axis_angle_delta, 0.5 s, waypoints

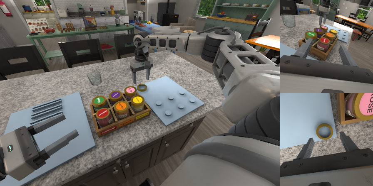R 517 -345 80, 0 1 -100, 10 100 0, 74. L 377 32 139, 26 -96 -14, -97 -26 1, 77. Base. Head -35 42. Camera 109 -48 425, 61 -43 -66, -58 -82 0

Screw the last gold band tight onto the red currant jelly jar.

right position: 0.1 -0.6 -5.6; rotation: -0.14 -0.07 0.99 3.1
left position: 0.0 0.0 0.0; rotation: -0.41 -0.47 0.78 0.1
base: 0.0 0.0 0.0
